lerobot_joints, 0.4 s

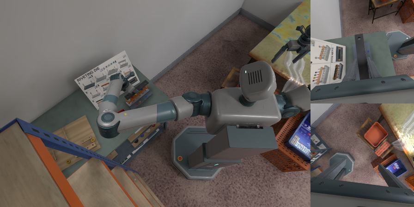R joints -13 137 4 121 -52 59 -153, 452 -413 314, 0 0 -100, 0 -100 0, 128. L joints 62 118 -81 118 113 -55 -54, 305 595 156, 26 -27 -93, -71 -70 1, 36. Torso joints 754. Base. Camera -306 398 1253, 42 4 -91, 3 -100 -3
{"right_j1.pos": -13.0, "right_j2.pos": 137.3, "right_j3.pos": 4.0, "right_j4.pos": 120.7, "right_j5.pos": -52.0, "right_j6.pos": 58.8, "right_j7.pos": -152.9, "right_grip.pos": 100, "left_j1.pos": 61.5, "left_j2.pos": 117.9, "left_j3.pos": -81.4, "left_j4.pos": 118.1, "left_j5.pos": 112.9, "left_j6.pos": -54.9, "left_j7.pos": -54.0, "left_grip.pos": 28, "t1.pos": 753.5, "forward.pos": 0.0, "left.pos": 0.0, "turn_left.pos": 0.0}

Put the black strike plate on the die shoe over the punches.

{"right_j1.pos": -12.9, "right_j2.pos": 137.3, "right_j3.pos": 4.0, "right_j4.pos": 120.7, "right_j5.pos": -52.0, "right_j6.pos": 58.8, "right_j7.pos": -152.9, "right_grip.pos": 100, "left_j1.pos": 61.6, "left_j2.pos": 118.3, "left_j3.pos": -82.0, "left_j4.pos": 118.0, "left_j5.pos": 112.9, "left_j6.pos": -54.5, "left_j7.pos": -54.6, "left_grip.pos": 20, "t1.pos": 753.7, "forward.pos": 0.0, "left.pos": 0.0, "turn_left.pos": 0.0}
